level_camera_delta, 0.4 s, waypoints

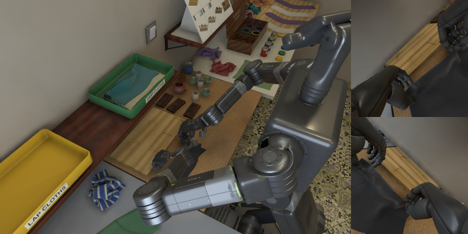R 52 1009 818, -4 100 -1, -94 -4 33, 0, tips 17 49 120, 25 59 125, 4 55 123, -12 53 122, -27 55 110. L -47 1015 668, -1 100 5, 76 4 -65, 27, tips 15 -26 124, 21 -67 125, 4 -68 125, -13 -68 121, -27 -70 109. Base. Camera 1047, 0 72 70, 100 0 0

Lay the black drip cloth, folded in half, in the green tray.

R499500500t502522487i495481492m501494497r500500500l500500500 L501485499501500501510t500505500i500495500m500495500r500495500l500495500
